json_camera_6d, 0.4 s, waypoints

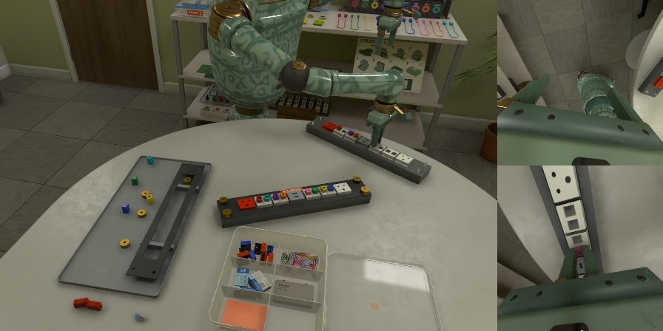R 424 -81 1276, -1 80 61, -70 43 -57, 14. L 528 -461 1490, -1 79 61, -63 47 -62, 110. Base. Camera 763, 1 -80 -61
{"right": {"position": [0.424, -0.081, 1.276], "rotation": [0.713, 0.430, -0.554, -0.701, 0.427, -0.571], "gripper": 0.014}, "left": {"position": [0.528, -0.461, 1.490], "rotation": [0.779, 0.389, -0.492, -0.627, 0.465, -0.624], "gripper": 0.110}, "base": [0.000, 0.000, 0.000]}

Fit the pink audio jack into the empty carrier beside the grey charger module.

{"right": {"position": [0.424, -0.080, 1.276], "rotation": [0.713, 0.432, -0.553, -0.701, 0.426, -0.572], "gripper": 0.024}, "left": {"position": [0.528, -0.461, 1.490], "rotation": [0.779, 0.388, -0.493, -0.627, 0.465, -0.624], "gripper": 0.110}, "base": [0.000, 0.000, 0.000]}
